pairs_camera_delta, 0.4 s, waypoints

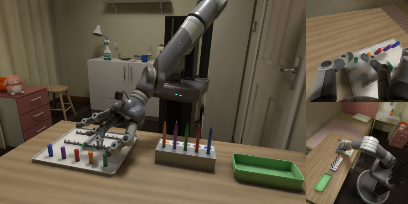R -145 137 629, -52 78 -35, -78 -26 57, 21, tips 0 -23 175, 30 124 157, 0 21 178, -30 125 157. Camera 406, 2 -95 -32

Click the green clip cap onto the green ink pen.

position x=+0 y=+24 z=+10 grip=-1 thumb thumb_x=+0 thumb_y=+0 thumb_z=+0 index index_x=+0 index_y=+0 index_z=+0 middle middle_x=+0 middle_y=-1 middle_z=+0 ring ring_x=+0 ring_y=+1 ring_z=+0
